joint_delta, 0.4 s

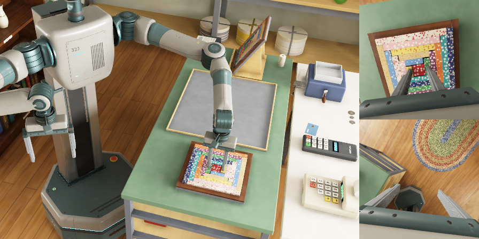R joints 102 65 -85 119 -78 101 -97, 491 -362 271, -1 0 -100, -47 -88 0, 128. L joints 86 30 -102 70 -89 76 -14, 729 236 39, 0 0 -100, -81 -58 0, 49. Torso joints 722. Base. Camera 1557 -725 1341, -57 51 -64, 64 77 4

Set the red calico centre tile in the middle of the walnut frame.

L514504504510506514504500 B500500500
